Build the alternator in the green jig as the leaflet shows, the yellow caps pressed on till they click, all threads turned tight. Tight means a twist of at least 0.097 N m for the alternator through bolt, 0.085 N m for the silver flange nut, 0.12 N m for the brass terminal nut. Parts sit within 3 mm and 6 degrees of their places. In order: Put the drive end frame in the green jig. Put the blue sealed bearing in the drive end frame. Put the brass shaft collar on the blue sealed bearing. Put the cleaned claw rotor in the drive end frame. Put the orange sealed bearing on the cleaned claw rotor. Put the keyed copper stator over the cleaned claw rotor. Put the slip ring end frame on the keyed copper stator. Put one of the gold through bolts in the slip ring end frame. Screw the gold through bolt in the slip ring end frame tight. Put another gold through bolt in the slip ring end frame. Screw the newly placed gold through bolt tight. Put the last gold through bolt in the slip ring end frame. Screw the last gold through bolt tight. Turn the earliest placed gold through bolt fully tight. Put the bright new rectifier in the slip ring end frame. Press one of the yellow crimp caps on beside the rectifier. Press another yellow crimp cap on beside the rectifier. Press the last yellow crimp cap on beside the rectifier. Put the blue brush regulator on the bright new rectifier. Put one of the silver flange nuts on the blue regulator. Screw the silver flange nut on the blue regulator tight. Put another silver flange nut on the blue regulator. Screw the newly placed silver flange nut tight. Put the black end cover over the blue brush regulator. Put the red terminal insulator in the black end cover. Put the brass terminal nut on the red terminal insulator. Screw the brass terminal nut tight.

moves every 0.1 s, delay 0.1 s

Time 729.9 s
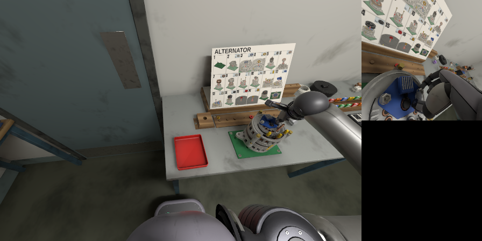C555 R605614330496600495572506569003t515528590i515549591m505536554r492534549e613575244 E494554

R499500500499440500500t500497500i500503500
R499500500500426501500t500496500i499504500
R499499500500423501500
R499498501501429501500t500499500i499503500
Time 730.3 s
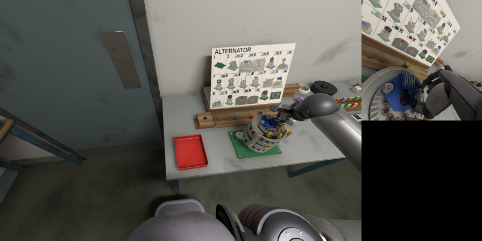C555 R605615330498600493539507592007t515525591i515552591m505536555r492534551e613576238 E494554

R499498502502450500500
R499498502502472500500i500501500m500500502r500500502
Rm500500504r500500503
Rm500500505r500500504
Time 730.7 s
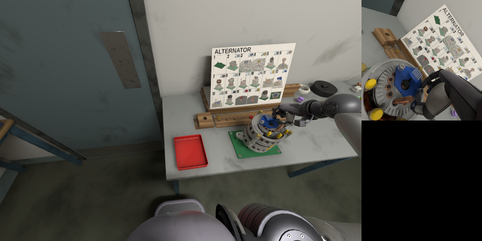C555 R605614330501600494476506597009t514524591i515555591m505536556r492534551e613577237 E494554

Rm500500504
R499500500m500500503
R499500500500497500500m500500502
R499500500500492500500t500501500r500500501
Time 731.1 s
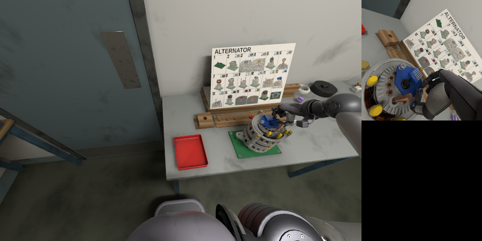C555 R605614330501600495474505596009t514524591i515555591m505536561r492534555e613577237 E494554

R499500500501491500500t500505500i500495500
hold
R499499500500497500500t500501500
R499499500t500498500i501495500
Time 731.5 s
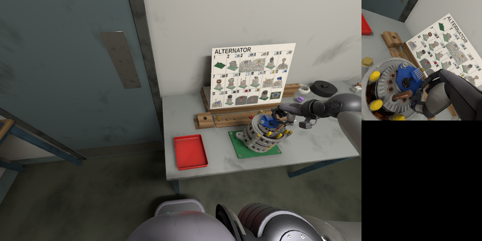C555 R605614330502600496466505594005t514526591i515551592m505536562r492534556e613577238 E494554

Ri500499500
Rt501505497i501495497m500500499r500500499
Rt501509496i502493495m500500497r500500497
Rt500507497i501494497
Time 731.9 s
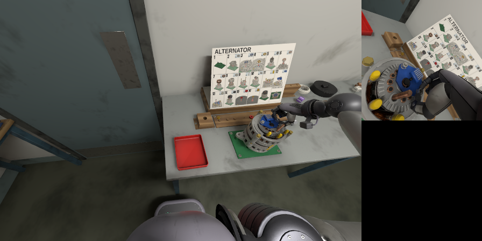C555 R605614330502600495465505594005t515525591i515549591m505536562r492534555e613577238 E494554

R499499499500512500500t500507498i501493497m500500497
R498499499500531499500m500500497r500500498
R499500499500549499500r500500498
R499500499501559500500t501507496m500500497r500500498
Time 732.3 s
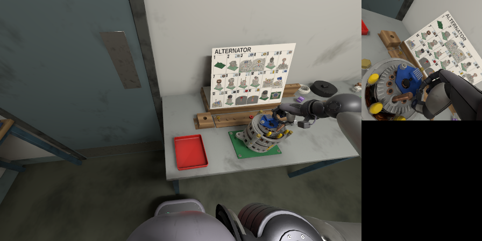C555 R605614330501600495476506597003t514527590i515549591m505536558r492534552e613577237 E494554

R499500499501563500500t502509496i502491495r500500498
R499499499501564500500t502510495i502490494m500500497r500500498
R499499499501564500500t502511494i502488493r500500498
R498499500501564499500t502512494i502487493m500501498r500500498
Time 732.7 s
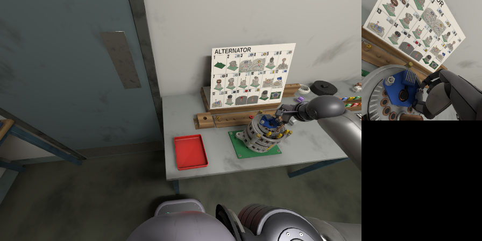C555 R605615330498600495541506591003t514527590i516549591m506536555r492534550e613576238 E494554

R498499500501536499500t501506498i501494497m500501500r500500499
R498499501500493499500t500499500i499500500m500500501r500500501
R498500500500453500500t500498500i500502500e501500473
R498500500499431500500t500497500i500503500
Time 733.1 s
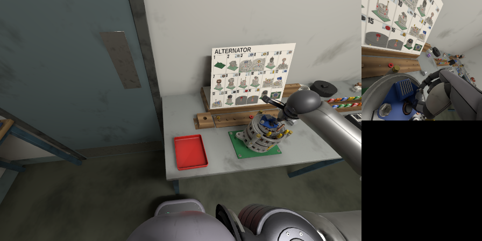C555 R605614330497600497577505563004t514527590i516549592m505537554r492534548e613576244 E494554

R499499500500424500500t500497500i500503500
R499499501500423500500t500498500
R499499502502436500500t501505500i499500500m500500508r500500506
R500499502502459500500t501505500i499500500
